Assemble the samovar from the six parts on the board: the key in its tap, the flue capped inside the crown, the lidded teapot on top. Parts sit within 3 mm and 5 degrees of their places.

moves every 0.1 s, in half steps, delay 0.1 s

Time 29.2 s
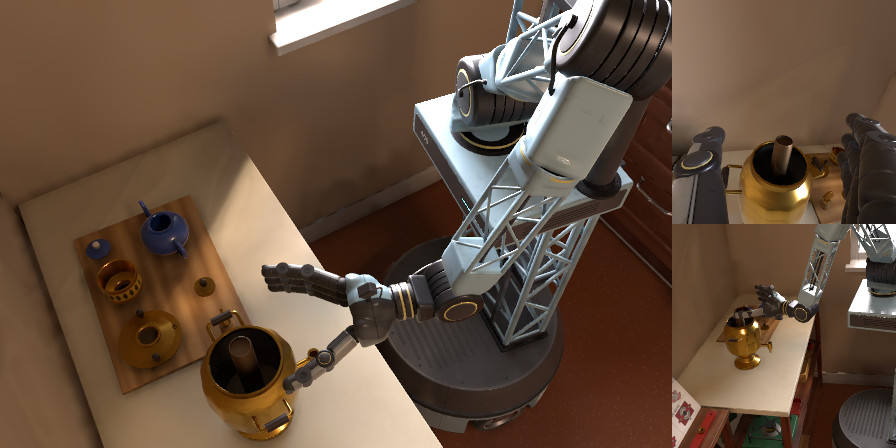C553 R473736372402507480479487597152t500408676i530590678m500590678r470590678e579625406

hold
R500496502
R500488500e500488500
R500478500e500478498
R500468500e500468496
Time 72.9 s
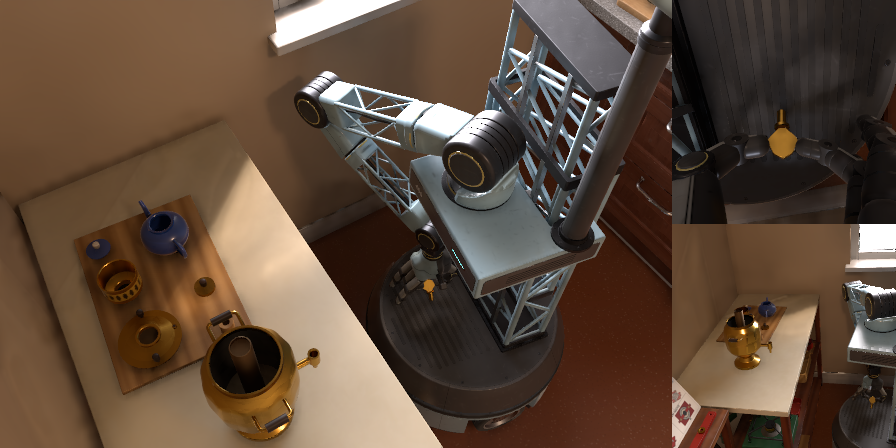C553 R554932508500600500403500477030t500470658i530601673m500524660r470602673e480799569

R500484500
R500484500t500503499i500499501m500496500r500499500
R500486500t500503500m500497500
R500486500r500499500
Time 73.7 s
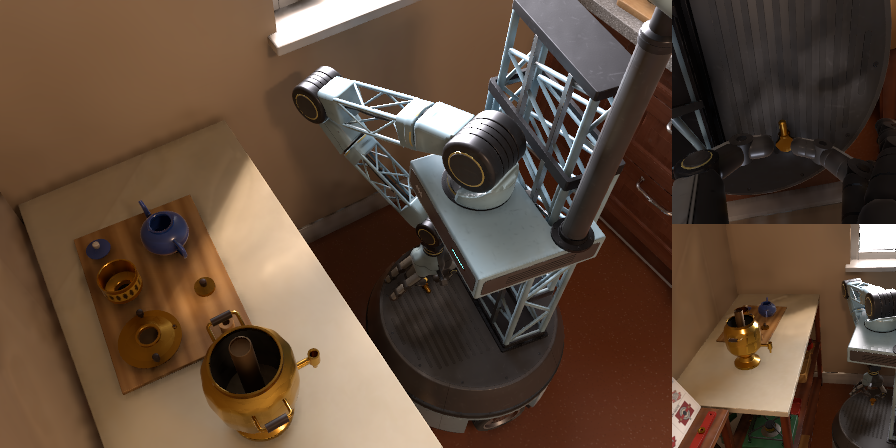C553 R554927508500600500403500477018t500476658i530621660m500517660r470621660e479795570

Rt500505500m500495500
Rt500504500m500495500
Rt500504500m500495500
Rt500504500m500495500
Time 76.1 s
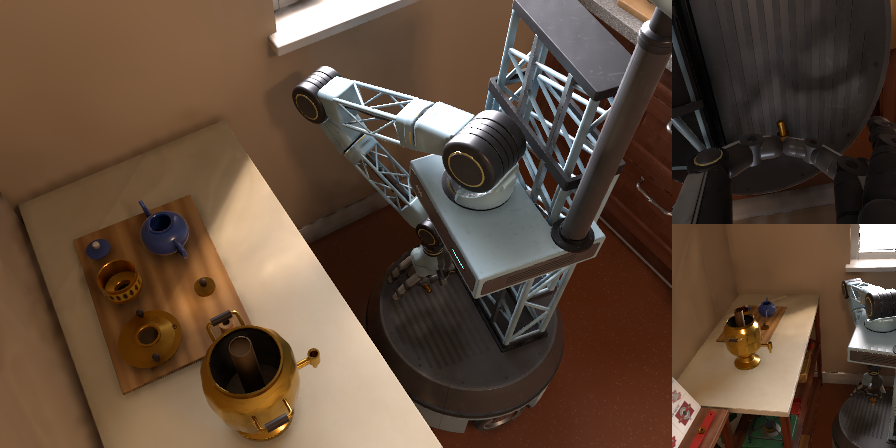C553 R554927508500600500403500477000t500487658i530611667m500507660r470610668e479795570

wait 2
Rt500501499
Rt500501502i500504497m500499501r500504497
Rm500504502
Rt500495503i500504497m500504502r500504497
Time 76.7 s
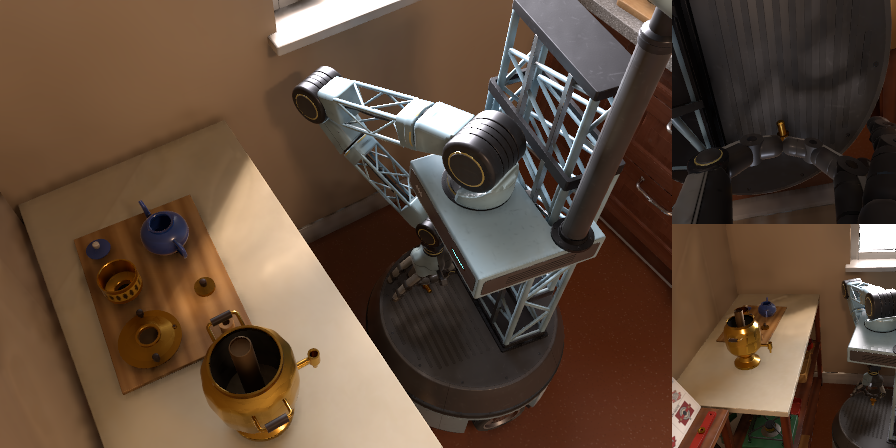C553 R554927508500600500403500477000t500487659i530612666m500508661r470612666e479795570

Rt500494503i500504497m500504502r500504497
Rt500495503i500504497m500503502r500504497
Rt500496503i500504497m500503502r500504497
Ri500504497m500503502r500503498
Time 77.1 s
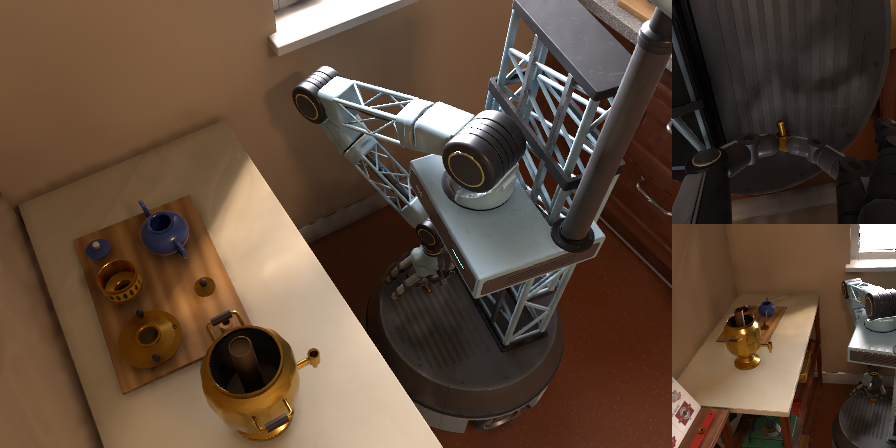C553 R554927508500600500403500477007t500482662i530617662m500513663r470617662e479795570

Rt500497502i500504497r500502498
Rt500498502m500502501r500502498
Ri500503498m500502501
Ri500502498r500500501
Ri500503498m500501501r500499501
Ri500503498r500501500
R500500502500498500500i500502498r500502498
R499502506500494500500i500501499m500501501e507498507
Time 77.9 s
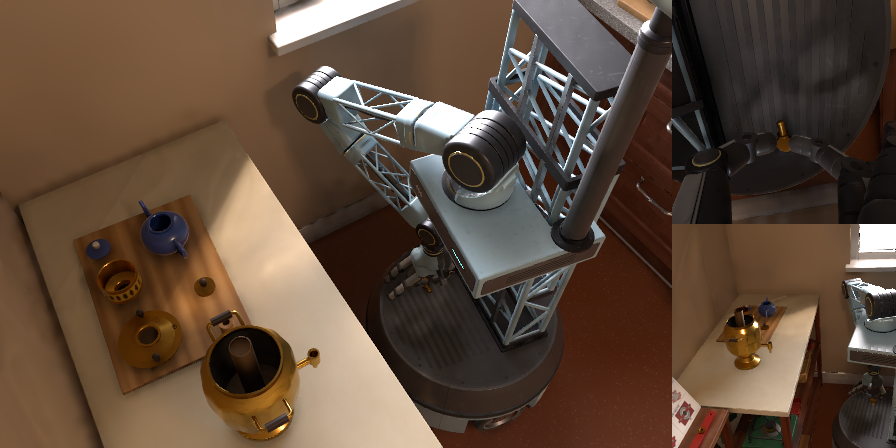C553 R554927508500600500403500477014t500479665i530625657m500516666r470619661e479795570

R497506510500488500500r500503498e512494516
R496512516500482500500r500501500e510494513
R496514520500478500500m500501501r500501499e503492506
R494512519500478500500r500501499e503492504
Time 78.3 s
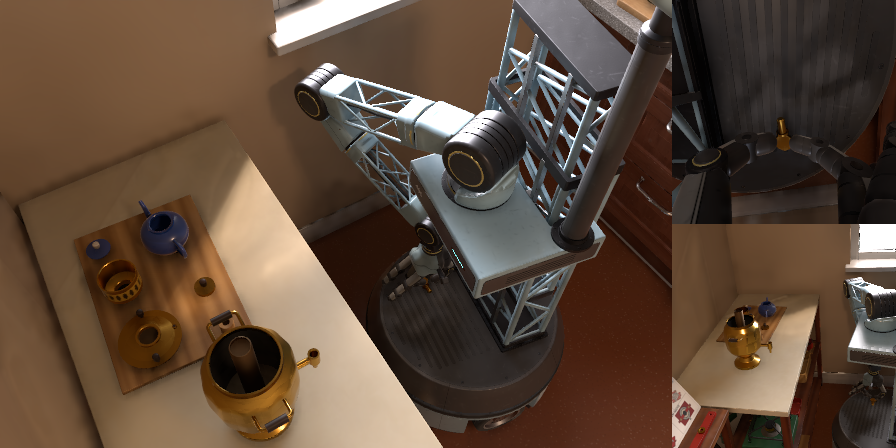C553 R553928510500600500405500469015t500479665i530626656m500517667r470624658e481794572

R494510517500480500500
R497508512500486500500m500501501r500503498
R499506508500492500500r500502498
R500502504500496500500
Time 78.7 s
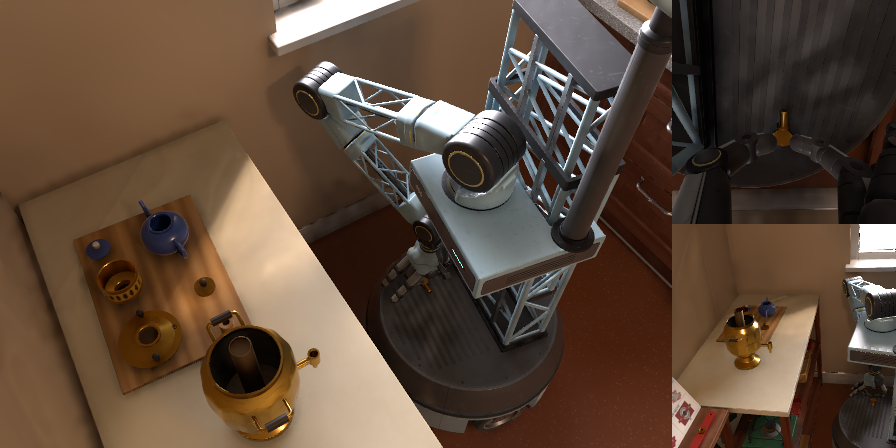C553 R552930513500600500410500456015t500479665i530626656m500518668r470625656e480792571

Rm500501501r500501499
Rr500502499
Rr500501499
Rm500501501r500501499
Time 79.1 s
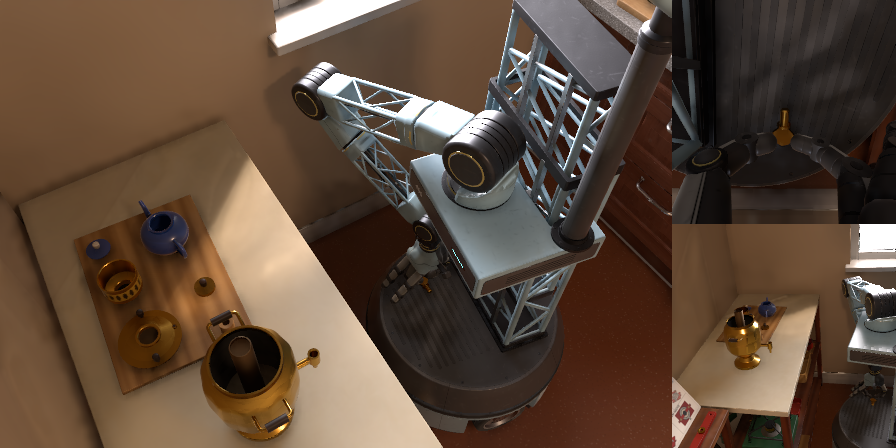C553 R552931514500600500411500454017t500479665i530626656m500519669r470624657e479792570

Rr500502498
hold
Rm500501501
hold
Rt500499500
Rt500499501m500501501
hold
Rt500499502
Rt500499502m500501501
Rt500498502
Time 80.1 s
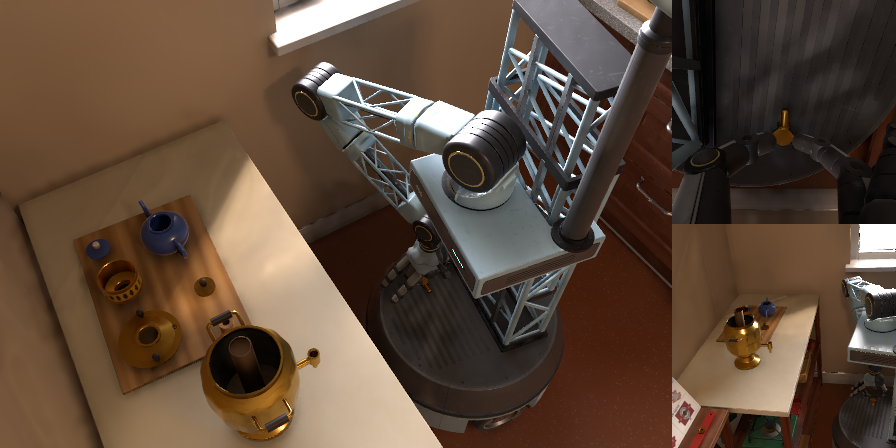C553 R552931514500600500411500454020t500478668i530626656m500521671r470626655e479792570

Rt500498502
Rt500499502m500501501
R500504500t500493505m500503502
R502510500500502500500t500492505m500503502
R502514500500504500500m500503502
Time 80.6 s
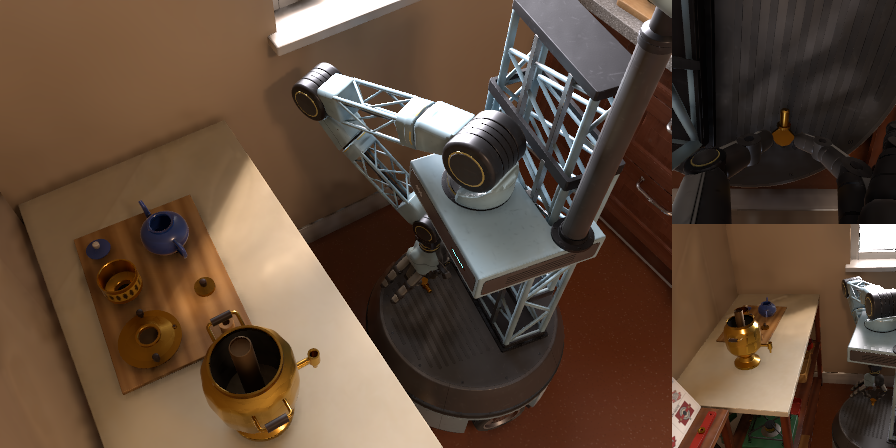C553 R552931514500600500411500454028t500472673i530626656m500524673r470626655e479793570

Rm500503502
Rm500503502
R500500498t500499501m500503502
Rm500503502
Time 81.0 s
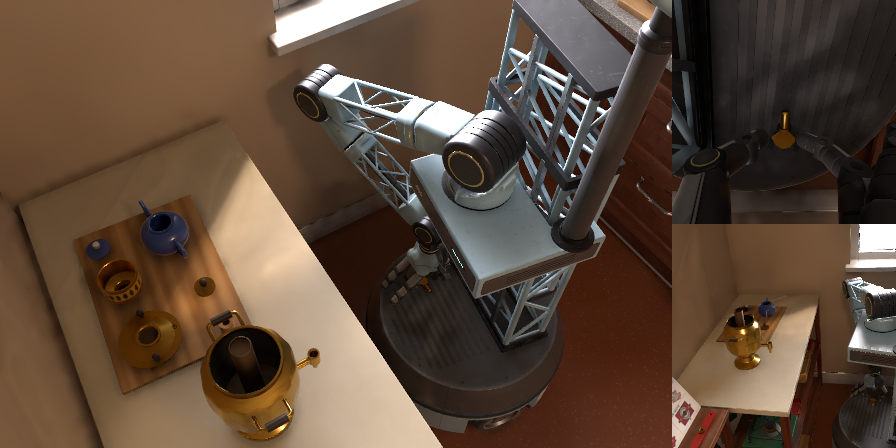C553 R552933514500600500410500456036t500468675i530626656m500527676r470626655e480794571

R500504500m500503502
R500510500
R498516500
R498518498
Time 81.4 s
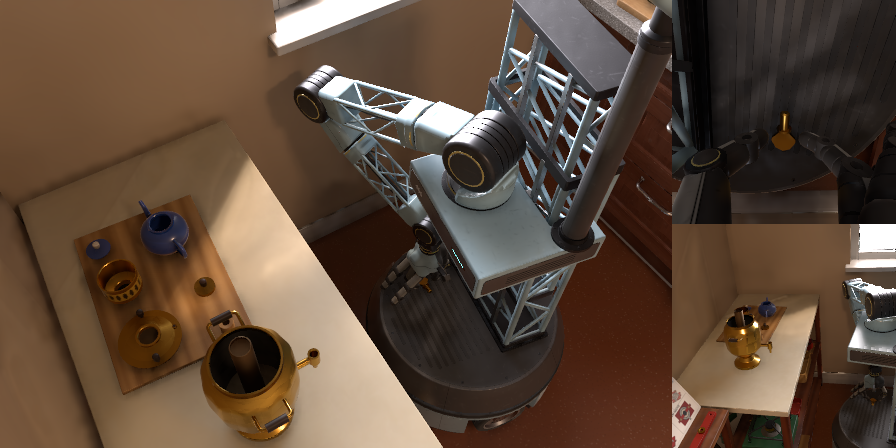C553 R552934514500600500410500456041t500467676i530626656m500531678r470626655e480795571

R500516500
R500508500
hold
hold
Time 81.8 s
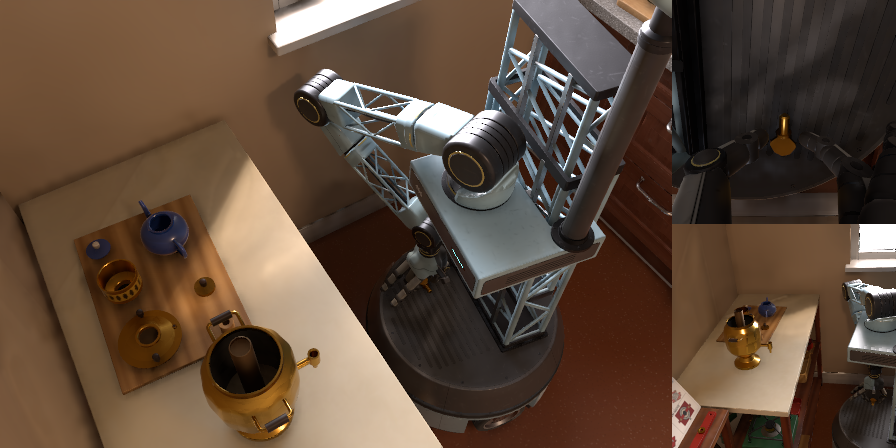C553 R552937514500600500410500456041t500467676i530626656m500531678r470626655e480797570

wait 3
Re491502489
Re476504469
Re466506453
Re460506447
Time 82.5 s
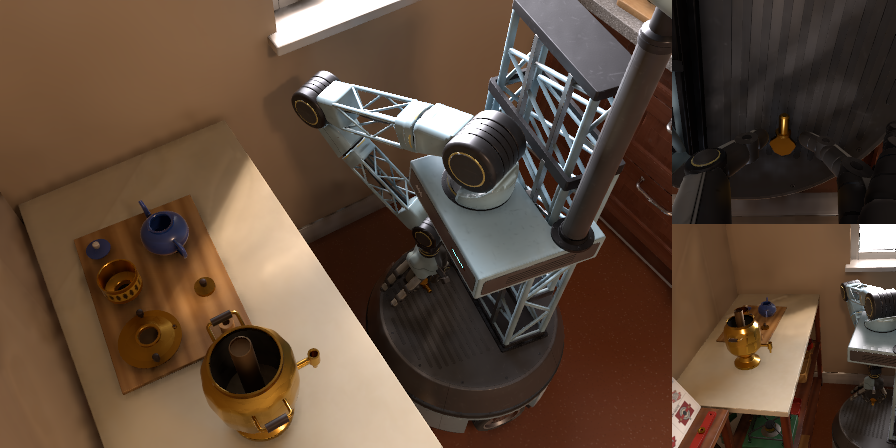C553 R552937514500600500410500456041t500467676i530626656m500531678r470626655e478797567

Re459506442
R502500500e463508441
R502500502e465508441
Re467508441
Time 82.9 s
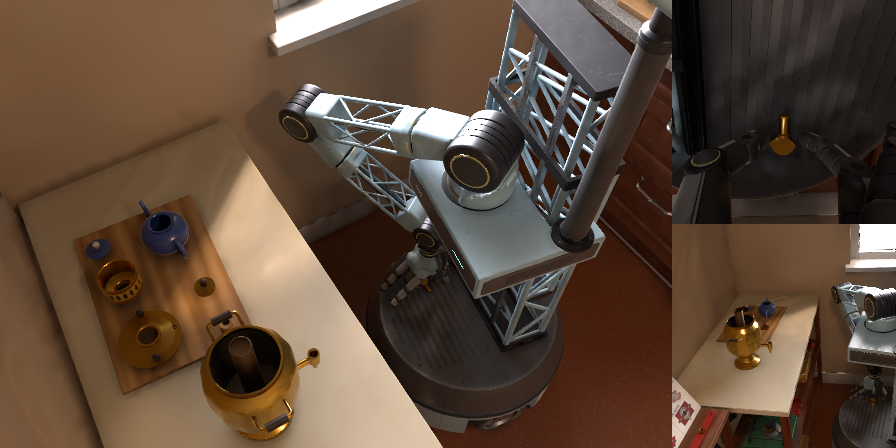C553 R552937514500600500410500456041t500467676i530626656m500531678r470626655e470799555

Re469510440
Re470510436
Re472510436
R500500500e475510438
